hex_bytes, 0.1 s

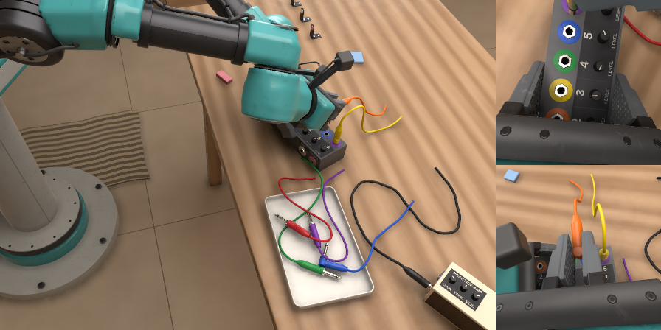R 175 619 624, 68 56 47, 56 2 -83, 12. L 134 710 660, 39 74 -55, -82 0 -57, 70. Camera 749, 2 79 61, 100 -3 0

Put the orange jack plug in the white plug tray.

8538457697BD7D98C1FFD8197FE7E380380F8026A6
